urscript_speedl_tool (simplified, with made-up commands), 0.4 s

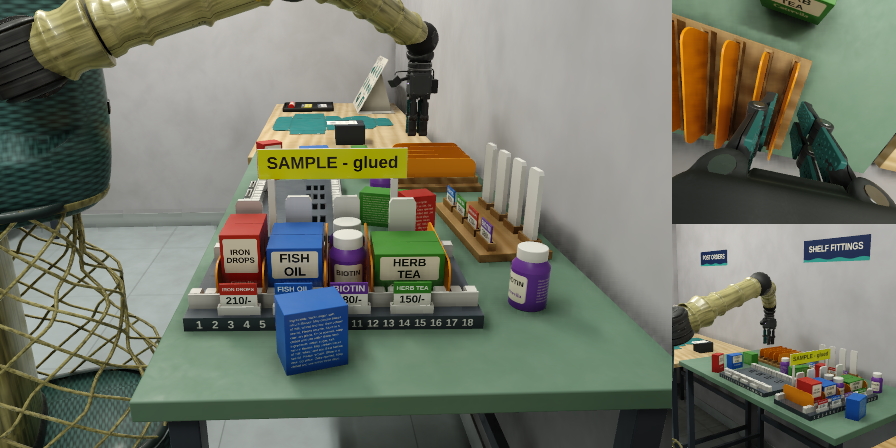R 217 264 1528, -2 100 0, -1 0 100, 30. Base. Camera 384, 0 33 94, 100 1 0

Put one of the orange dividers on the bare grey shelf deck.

speedl(in_tool([-0.001, 0.001, 0.015, 0.00, 0.00, 0.00]), a=5)
rq_move(187)
set_base([0.000, 0.000, 0.000])
